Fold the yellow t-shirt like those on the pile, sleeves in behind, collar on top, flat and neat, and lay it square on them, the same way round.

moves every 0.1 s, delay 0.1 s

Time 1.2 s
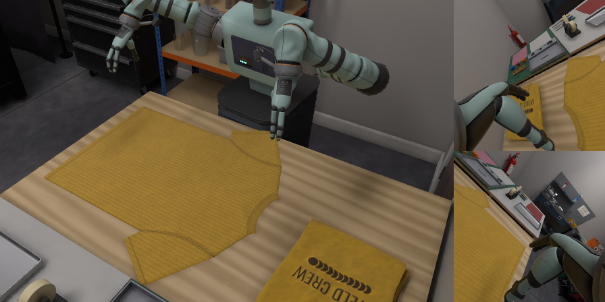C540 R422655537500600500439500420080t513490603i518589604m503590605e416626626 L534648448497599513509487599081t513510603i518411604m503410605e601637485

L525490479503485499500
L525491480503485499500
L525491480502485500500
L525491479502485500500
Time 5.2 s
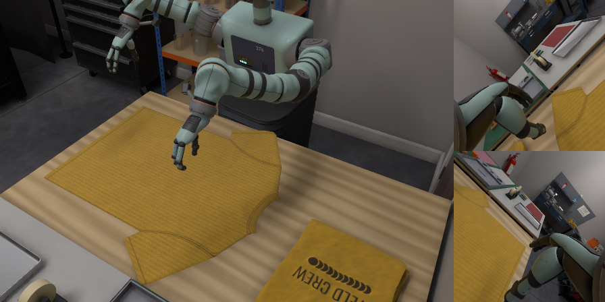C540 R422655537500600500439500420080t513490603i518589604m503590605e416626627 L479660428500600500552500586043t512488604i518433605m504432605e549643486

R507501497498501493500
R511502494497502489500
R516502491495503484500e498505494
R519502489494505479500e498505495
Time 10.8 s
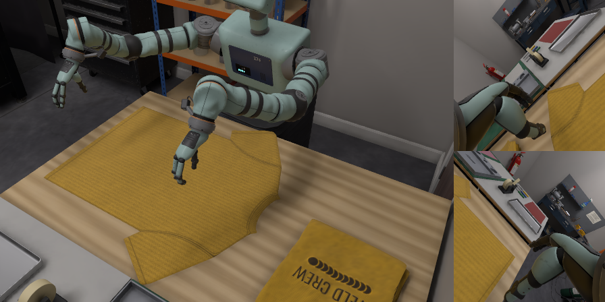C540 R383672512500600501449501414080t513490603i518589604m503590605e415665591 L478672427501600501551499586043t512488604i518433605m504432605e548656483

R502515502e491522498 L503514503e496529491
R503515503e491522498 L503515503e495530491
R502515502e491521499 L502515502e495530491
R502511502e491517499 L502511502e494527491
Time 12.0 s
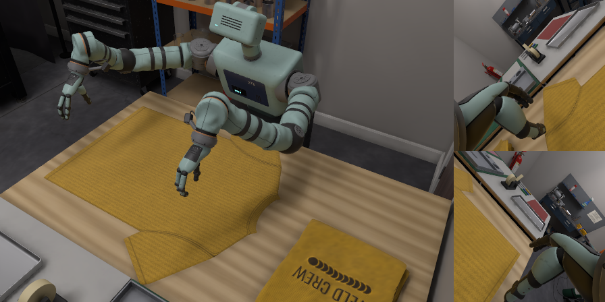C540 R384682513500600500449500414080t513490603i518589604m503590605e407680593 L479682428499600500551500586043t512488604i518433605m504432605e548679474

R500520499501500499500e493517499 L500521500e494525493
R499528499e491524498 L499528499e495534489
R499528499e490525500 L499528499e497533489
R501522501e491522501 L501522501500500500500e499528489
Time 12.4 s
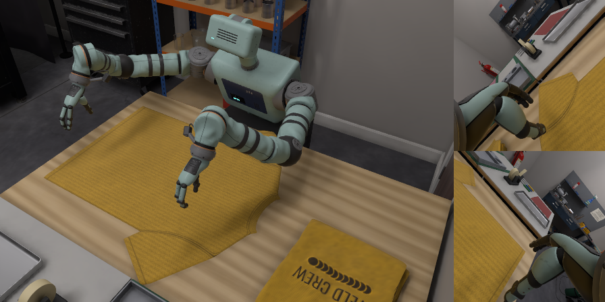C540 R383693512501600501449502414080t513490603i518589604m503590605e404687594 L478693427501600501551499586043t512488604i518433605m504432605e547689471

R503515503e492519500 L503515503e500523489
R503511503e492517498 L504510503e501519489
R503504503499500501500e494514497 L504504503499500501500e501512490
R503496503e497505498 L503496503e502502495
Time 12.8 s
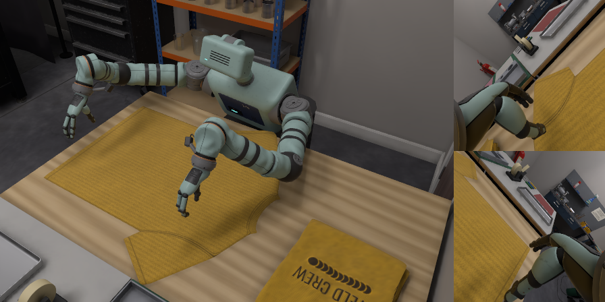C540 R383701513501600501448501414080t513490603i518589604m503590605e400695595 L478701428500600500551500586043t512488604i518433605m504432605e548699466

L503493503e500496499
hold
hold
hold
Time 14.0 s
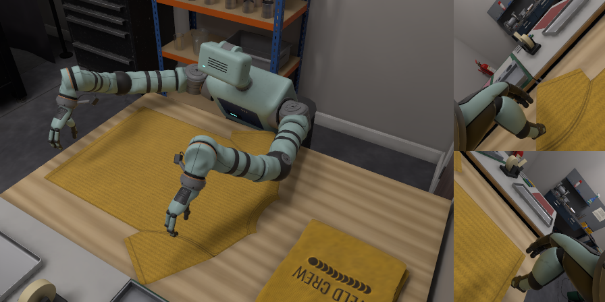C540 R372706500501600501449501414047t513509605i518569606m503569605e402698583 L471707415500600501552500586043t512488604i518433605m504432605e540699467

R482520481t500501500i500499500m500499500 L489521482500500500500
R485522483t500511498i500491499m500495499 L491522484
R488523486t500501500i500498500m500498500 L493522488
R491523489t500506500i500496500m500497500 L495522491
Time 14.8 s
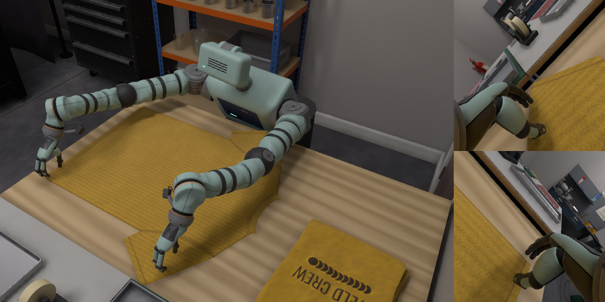C540 R361725487500600500449501414040t513513604i518566605m504566605e409702568 L464725403500600501551499586043t512488604i518433605m504432605e528700472

hold
hold
L502500503
hold
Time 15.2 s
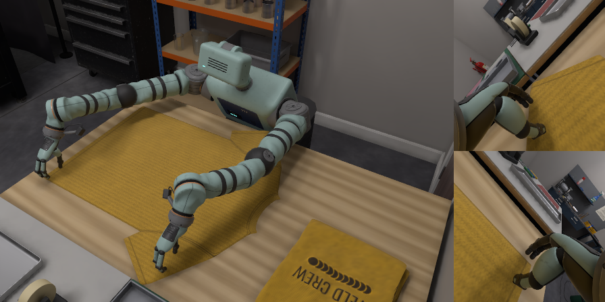C540 R361725487500600500449500414041t513512604i518567605m504567605e409703568 L464725403500600501551499586043t512488604i518433605m504432605e528700472

R502499502
R503499502
hold
hold
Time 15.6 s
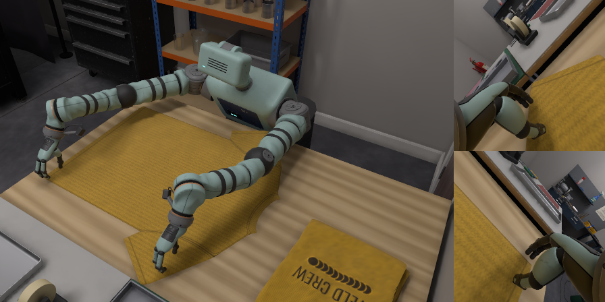C540 R362725487500600500449500414041t513512604i518567605m504567605e409703568 L464725403500600501552499586043t512488604i518433605m504432605e528700473

R502499502
hold
R503501504 L503501504
R505504507 L503503506
R506505507 L503503506
R504504504
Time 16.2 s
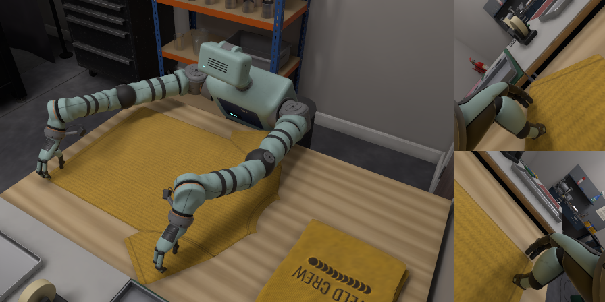C540 R362726488500600500449500414041t513512604i518567605m504567605e407705571 L464726403500600501552499586043t512488604i518433605m504432605e529702472

R502502502
R502501502
R502501502 L502500503
R502502501 L502501503
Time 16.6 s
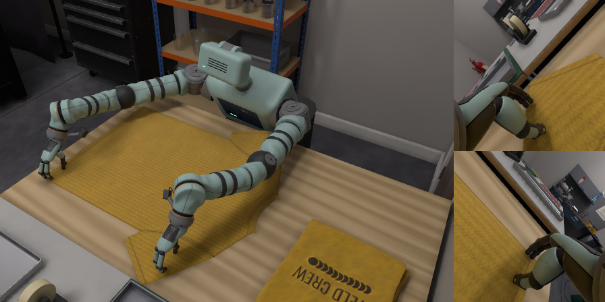C540 R363728489500600500449500414041t513512604i518567605m504567605e406707572 L464726404500600501552499586043t512488604i518433605m504432605e530702471

R502503501
hold
L502501503
Rt501498500
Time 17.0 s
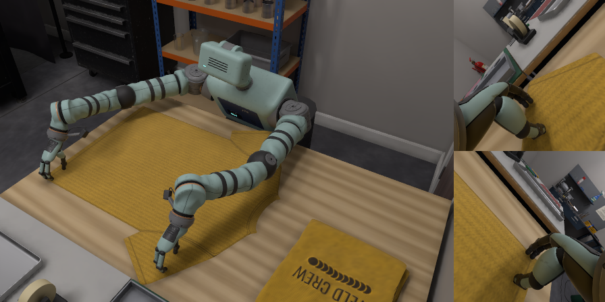C540 R363728489500600500449500414041t512513604i518567605m503567605e406707572 L464727404500600501552499586043t512488604i518433605m504432605e530703471

R501502501 L502500502
Rt501498501 L501500502
hold
Rm500500501 L501499502
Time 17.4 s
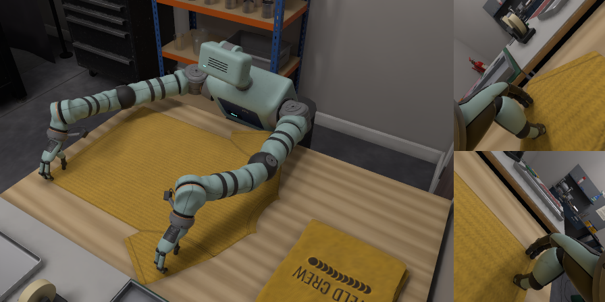C540 R363728489500600500449500414041t512513604i518567605m503567605e406707572 L464728404500600501551499586043t512488604i518433605m504432605e530704471

L502499502
R501502501
Rt501497500
hold
L501499503
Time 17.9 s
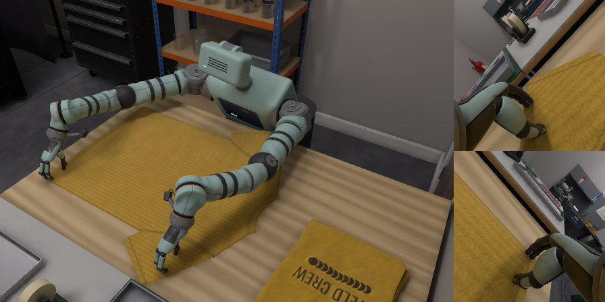C540 R363728489500600500449500414041t512512605i518567605m503566605e406707572 L464728404500600501551499586043t512488604i518433605m504432605e530704471

hold
hold
L502500502
L502501502
L502502502
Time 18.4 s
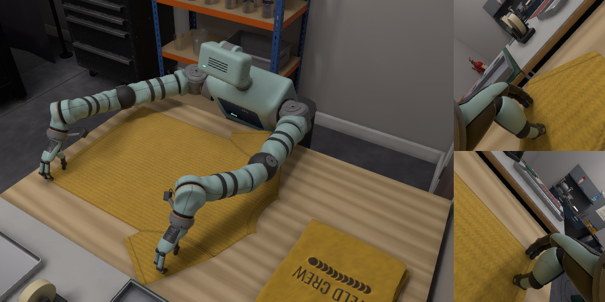C540 R363728489500600500449500414042t513512605i518567605m503566605e406707572 L464728404500600501552499586043t512488604i518433605m504432605e531704471

L502502502
L502503502t500501500m500500501
hold
R501502501
Lt501502500
Lm500501500
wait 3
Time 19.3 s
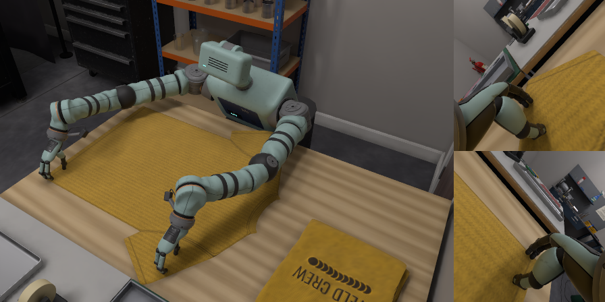C540 R363728489500600500449500414042t513512605i518567605m504567605e406707572 L464728404500600500552500586044t513489604i518433605m504432605e531705471

Rt500504500i500495500m500495500 L502502502t500495500i500505500m500505500
R502502502t500505500 L502502503
R503502504i500495500m500495500 L503502504i500505500
R502502504t500505500i500495500m500495500 L503503504t500496500i500505500m500504500
R502502503t500504500i500495500m500495500 L503503504t500496500i500505500m500504500
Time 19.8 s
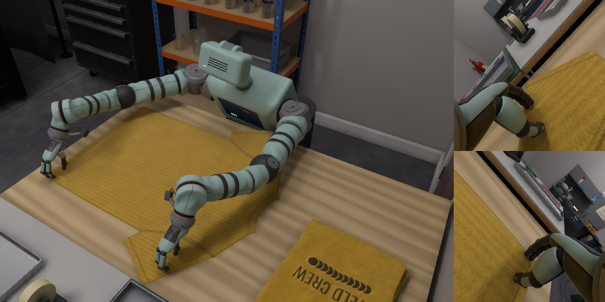C540 R363728490500600500448500414033t513516605i518562605m504562605e406707573 L465728405500600500552500586036t513485604i518436605m504436605e532705470

R502502503t500504500i500495500m500495500 L503502504t500496500i500505500m500504500
R502502503t500504500i500495500m500495500 L503503504t500497500i500505500m500504500
R502502503t500504500i500495500m500495500 L503503504t500497500i500505500m500504500
R502502503t500504500i500495500m500495500 L503503504t500497500i500505500m500504500
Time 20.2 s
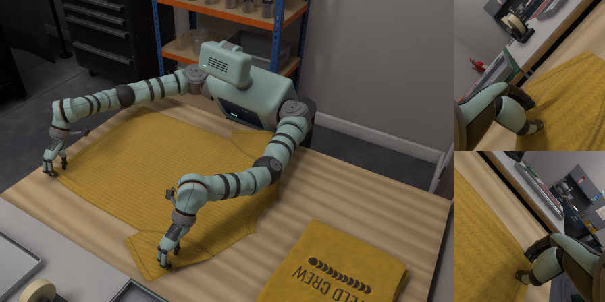C540 R364728491500600500448500414023t513520604i518556605m504556605e405708574 L465728406500600500551500586026t512480604i518441605m504441605e534707469

R502502503t500504500i500495500m500495500 L503503504t500497500i500505500m500504500
R502502503t500504500i500495500m500495500 L503503504t500497500i500505500m500504500
R502502503t500504500i500495500m500495500 L503503503t500497501i500505500m500504501
R502502503t500504500i500494500m500495500 L503503503i500505500m500504501
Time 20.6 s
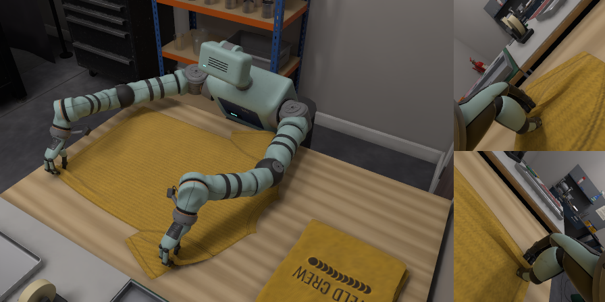C540 R364728492500600500448500414013t513525604i518550606m504550605e404708576 L466728407499600500552500586017t512476604i518446605m504446605e535708468

R503502503t500504500i500494500m500495500 L503503504t500497500i500506500m500505500
R503502503t500505500i500493500m500495500 L503503504t500495500i500506500m500505500
R502502503t500505500i500493499m500494500 L503503503i500506500m500505500
Rt500506500i500492498m500494499 L503503503t500496500i500506500m500505500
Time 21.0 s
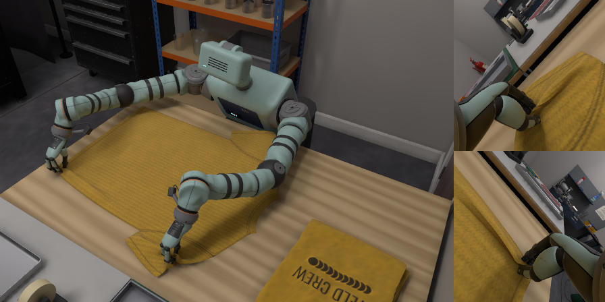C540 R365728493500600500449500414004t513528605i518545606m504545606e403709577 L467728408500600500552500586007t512471604i518452606m504452605e537709468

R501503502t500506500m500494500 Lt500495500i500507499m500505500
Rt500507498i499494498m500497499 Lt500495500i500507498m500505500
R501502501t501519493i498486494m501492496 L501502501t500495500i500507498m500505500
Rt503530485i497478489m501489493 Lt500499499i500502499m500506499
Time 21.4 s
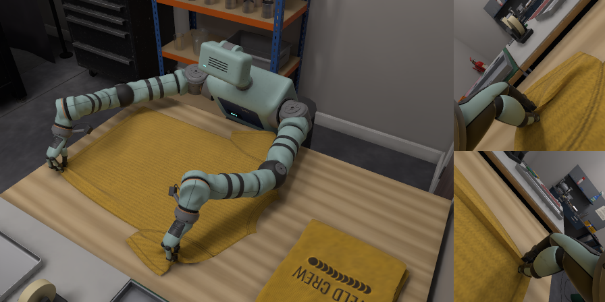C540 R365728493500600500449500414000t513530605i518543606m503542606e403709578 L467728409500600500552500586000t512469605i518456606m504456606e537709468

Rt504533483i497476487m501488493 Lt501491497i499506498m500503498
Lt502479492i498514494m500507496
Lt504468485i497520490m501509494
Lt505465482i498522488m501511494
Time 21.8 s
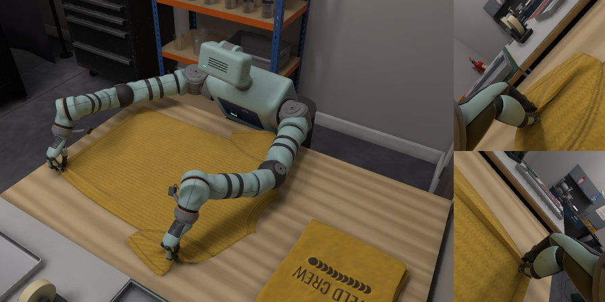C540 R365728494500600500448500414000t513531605i518543606m503540605e403709578 L467728409500600500552500586000t512469605i517458605m503459605e537709468

hold
Lm502509495
hold
hold
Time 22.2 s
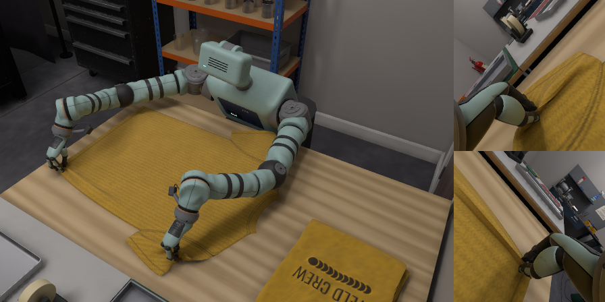C540 R365728494500600500448500414000t513531605i518543606m503540605e403709578 L467728409500600501552500586000t512468605i518457606m504459605e537709468

hold
R500498502499500501500 L502493501498500501500
R500494503497500502500 L502484503497500501500
R501490504496500502500 L504477506496500502500
R502488505496500502500 L506475508496500502500
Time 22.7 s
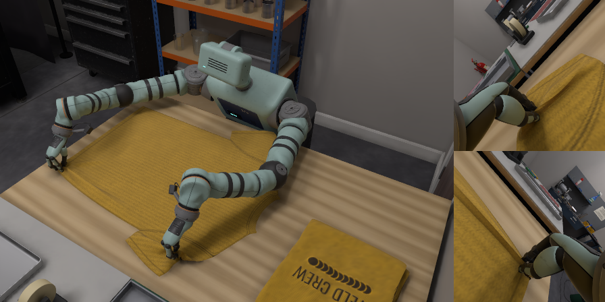C540 R365727494499600498448498414000t513531605i518543606m503540605e402709580 L467726409499600498552502586000t512468605i518457606m504459605e538709467

R504488504497500502500 L507477509497500502500
R504490504497500502500 L507479510497500502500
R504491505497500502500 L508481512497500502500
R504491506497500502500 L509481513497500502500
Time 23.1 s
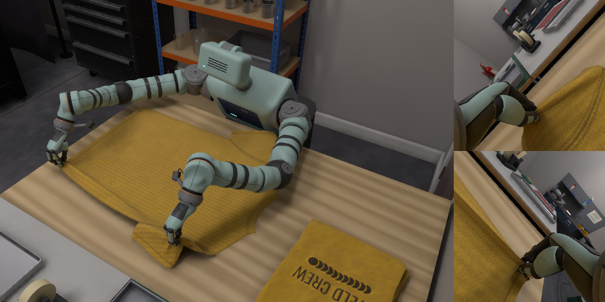C540 R366723495496600493449492415000t513531605i518543606m503540605e401709583 L469716412496600492551509585000t512468605i518457606m504459605e542707466

R504491506497500502500 L510482515497500503500
R505492506496500502500 L511484516497500503500
R505493507496500502500 L512485517497500502500
R505493508497500502500 L512486518497500501500
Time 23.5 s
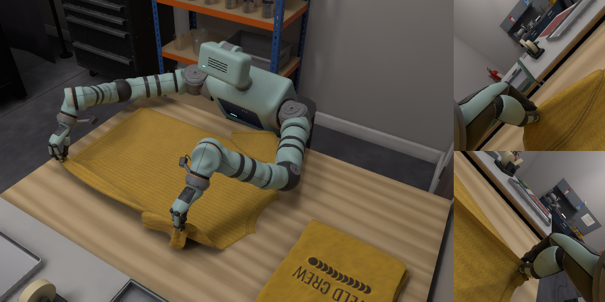C540 R367719497493599487449485415000t513531605i518543606m503540605e400709588 L473708418492599487551515585000t512468605i518457606m504459605e548707464

R505494508497500502500 L513488519497500502500
R506494508497500502500 L514489520498500502500
R506495508497500502500 L514491521498500502500
R506495508496500502500 L514493521497500502500
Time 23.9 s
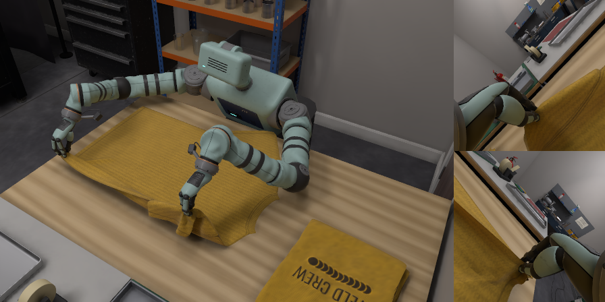C540 R369717500489598482449480416000t513531605i518543606m503540605e398710594 L478703426489598482550521584000t512468605i518457606m504459605e555707463

R506497509497500502500 L515495522497500502500
R506498509497500502500 L514495521498500501500
R504498506 L509497513499500501500
hold
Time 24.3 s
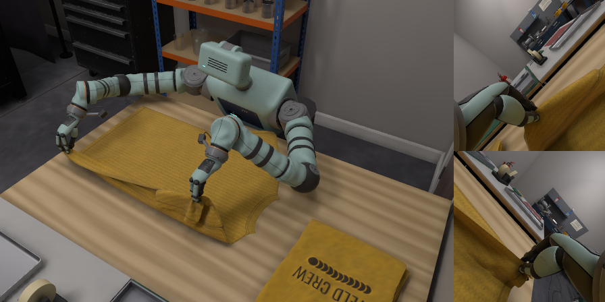C540 R371716504486596477450473418000t513531605i518543606m503540605e397711600 L483701435487596477550527583000t512468605i518457606m504459605e562707462

hold
hold
hold
hold
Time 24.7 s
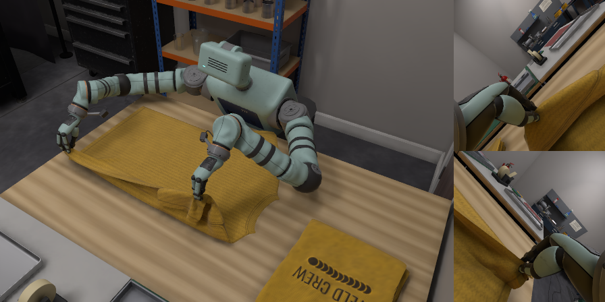C540 R371716504486596477450473418000t513531605i518543606m503540605e397711601 L484701436486596477550527583000t512468605i518457606m504459605e563707462

L502497501
R500498500 L502497501
L502497502
hold
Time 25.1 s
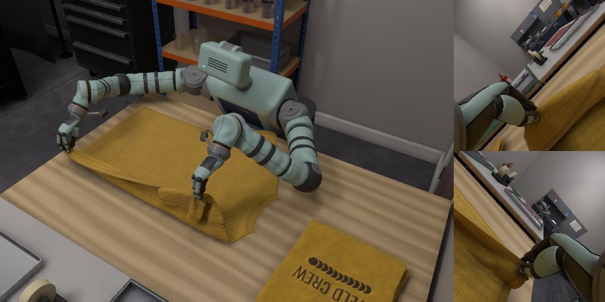C540 R371716504486596477450473418000t513531605i518543606m503540605e397711601 L484700436486596477550527583000t512468605i518457606m504459605e563707462

R501498501
hold
hold
hold
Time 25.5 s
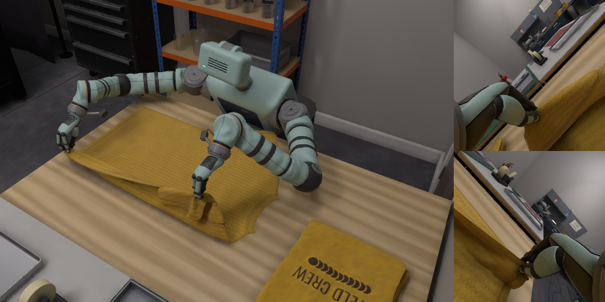C540 R371716504486596477450473418000t513531605i518543606m503540605e397711600 L484700437486596477550527583000t512468605i518457606m504459605e563706462

hold
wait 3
L500499500
R501500500 L500500500e500500501
Re503497498 L501500501e502498503
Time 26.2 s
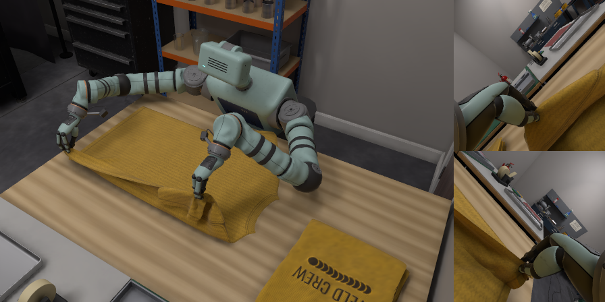C540 R371716504486596477450473418000t513531605i518543606m503540605e397711600 L484700437486596477550527583000t512468605i518457606m504459605e563706462

R501499501e504494500 Le503497504
Re505493500 L501500501e503496505
R501501501e506492499 Le504494507
Re508489499 Le505492508
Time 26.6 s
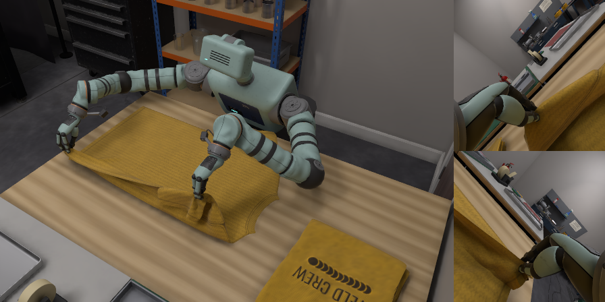C540 R371716504486596477450473418000t513531605i518543606m503540605e399708602 L484700437486596477550527583000t512468605i518457606m504459605e565704464

Re509488499 Le505491509
Re509487499 Le505490510
Re510486498 L501500501e505488510
Re510487497 L501500501e505488510
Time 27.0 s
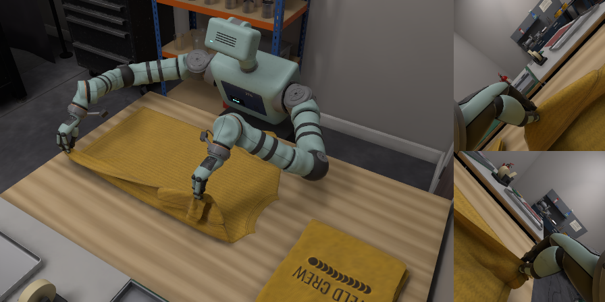C540 R371716504486596477450473418000t513531605i518543606m503540605e402701603 L484700436486596477549527583000t512468605i518457606m504459605e568699468

Re510487497 L501499501e504488510
R501499501e509488497 Le503489509
Re509489496 L501499501e502490508
R501498501e507491496 L501498501e501492507
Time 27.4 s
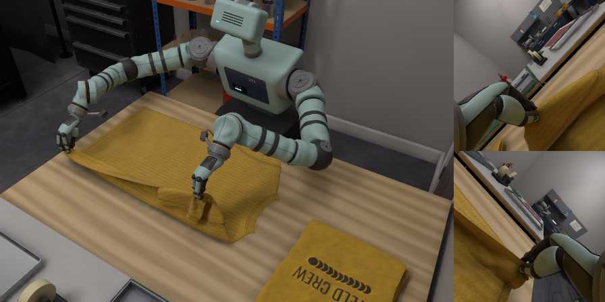C540 R371716504486596477450473418000t513531605i518543606m503540605e406695604 L484700437486596477550527583000t512468605i518457606m504459605e571693472

R501497501e506493496 L501497501e500493505
Re504496496 Le499496503
hold
hold
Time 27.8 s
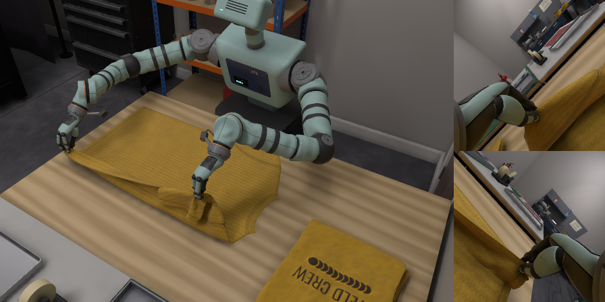C540 R371716504486596477450473418000t513531605i518543606m503540605e408691604 L484700437486596477550527583000t512468605i518457606m504459605e572689475

hold
hold
R501496501
hold
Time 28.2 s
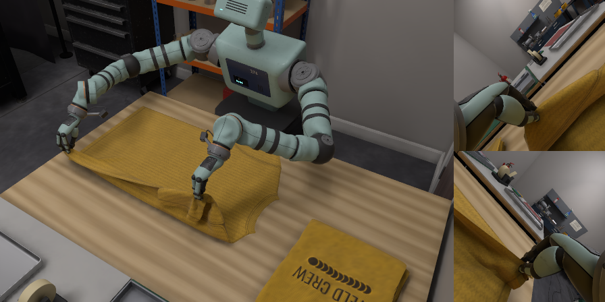C540 R371716504486596477450473418000t513531605i518543606m503540605e408691604 L484700437486596477550527583000t512468605i518457606m504459605e572689475

hold
hold
hold
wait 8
R504495504498499501500 L506497509498501501500
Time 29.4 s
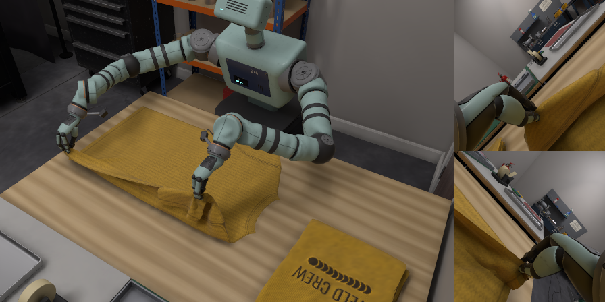C540 R371716504486596477450473418000t513531605i518543606m503540605e408691604 L484700437486596477550527583000t512468605i518457606m504459605e572689475

R507493508497499503500 L512496518497501502500
R508495510497500503500 L514497521497500502500
R507498509497500502500 L514501520497500502500
R505501507497500502500 L512504519497500502500
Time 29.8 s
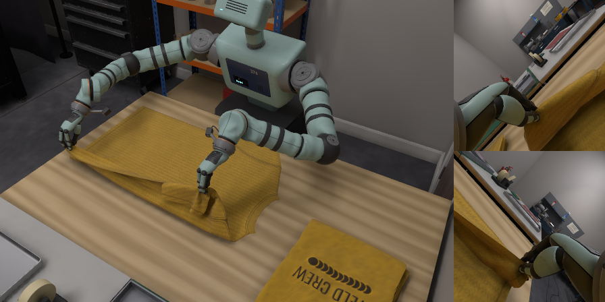C540 R373714506484595473451469418000t513531605i518543606m503540605e408692609 L487699442484595473549531581000t512468605i518457606m504459605e577690475

R505501507497500502500 L512505518498500502500
R505502507497500501500 L512506518498500502500
R505502507497500502500 L512508517497500501500
R505502507497500502500 L511509517497500501500
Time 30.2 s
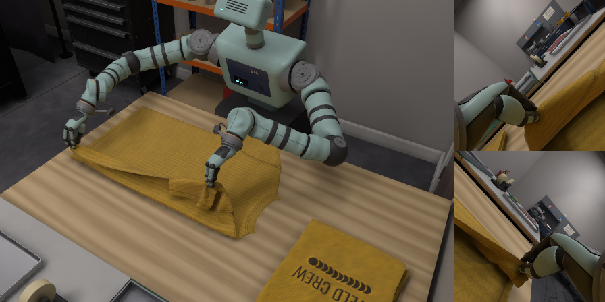C540 R374716509481593469452464420000t513531605i518543606m503540605e407694614 L492702450481593469548536580000t512468605i518457606m504459605e583693476

R505503507497499502500 L511510516497500502500
R505504506497499502500 L510511514497500502500
R504505506497500502500 L509513513497500502500
R504504505497500502500 L508514512498500502500
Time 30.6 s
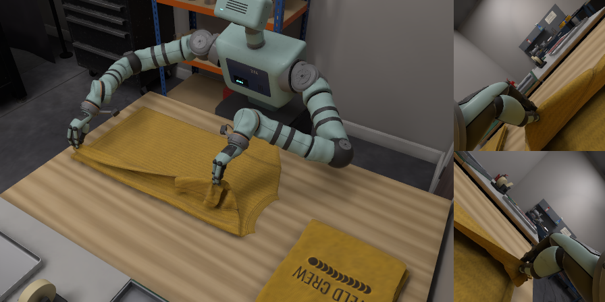C540 R376718512479591465454459422000t513531605i518543606m503540605e408696619 L496707457479591464547542578000t512468605i518457606m504459605e588697477

R503504505497500502500 L508514512498500502500
R503505504497500502500 L507515510497500501500
R503506504497500502500 L506516509497500501500
R503506503497500502500 L505516507497500502500e506509505
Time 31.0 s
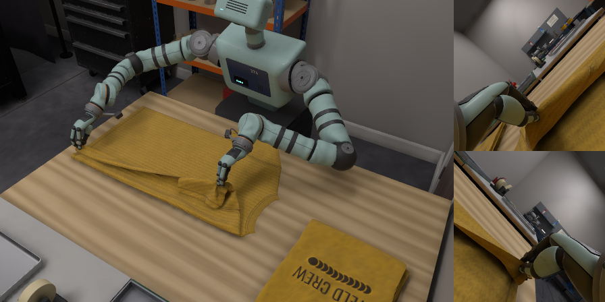C540 R377721513476589461455454424000t513531605i518543606m503540605e408699622 L499714462476589461546546576000t512468605i518457606m504459605e592702480

R502506503497500502500 L504517505497500502500e506509505
R502506502497500502500 L503517504497500502500e505510506
R502507502497500502500 L502516503497500502500e504510505
R501503501 L501509502
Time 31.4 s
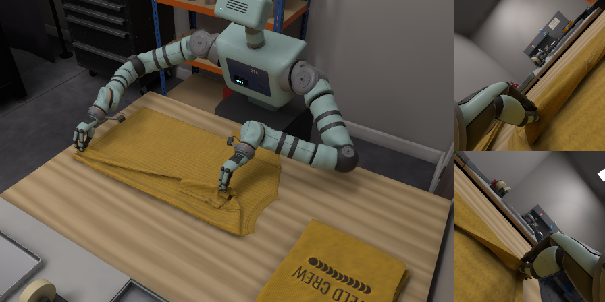C540 R378724514474586457456449426000t513531605i518543606m503540605e410703624 L500722464474586456545551574000t512468605i518457606m504459605e595706482

L501503501
hold
hold
hold
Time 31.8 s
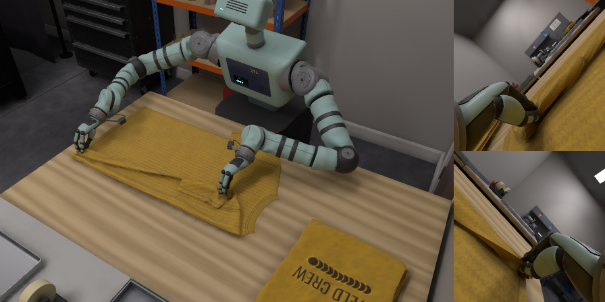C540 R378725514473585455457448427000t513531605i518543606m503540605e410705625 L501725464473585455545552573000t512468605i518457606m504459605e596708483

hold
hold
R500499500 L500498500
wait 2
L501499500
hold
Rt504529486i497480490m502492495 Lt504471485i498520490m500507495
R501497501t502513494i499495497m501504499 L501498501t502487494i499505497m499496499
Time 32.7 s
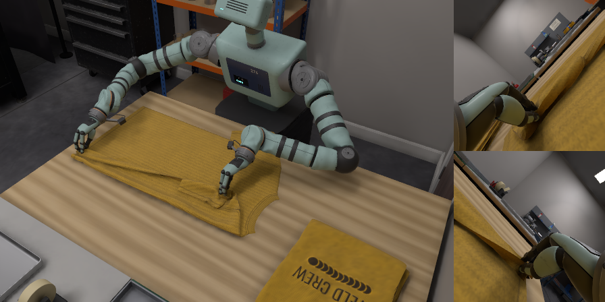C540 R377725514473585455457448427000t513531605i518542606m503540605e410705624 L500725464473585455545552573000t512468605i518457606m504459605e596708483

Rt500494499i499512500m500514500 L501497502t500507499i500489500m499483501
R502497501t500487500i499517500m501516501 L501497502t500515500i500487499m499481501
R502497502t500484500i499518499m501517500 L501497502t500518500i500483499m500484500
Rt500489500i500511499m501510500 L502497502t500511501i500489500m500493500
